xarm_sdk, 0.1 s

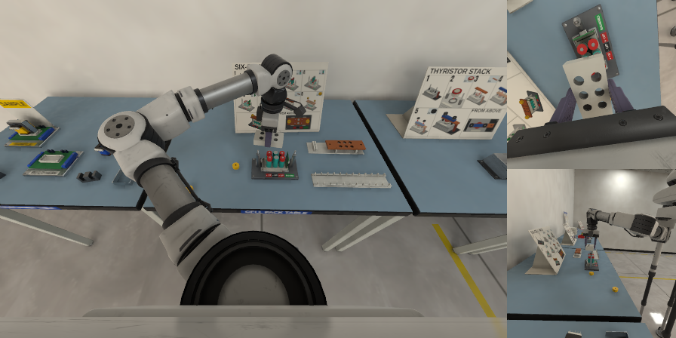R 705 -54 981, 1 1 -100, -99 16 -1, 53. Base. Head 0 53. Camera 244 0 1409, 60 0 -80, 0 -100 0
arm.set_servo_cartesian([705.2, -54.4, 981.2, -179.7, 0.6, -99.4])
arm.set_gripper_position(406)
base.move(0.0, 0.0, 0.0)
head.move(0.0, 53.1)

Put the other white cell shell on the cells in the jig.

arm.set_servo_cartesian([693.4, -82.4, 956.1, -179.8, 0.3, -93.6])
arm.set_gripper_position(331)
head.move(0.0, 52.9)
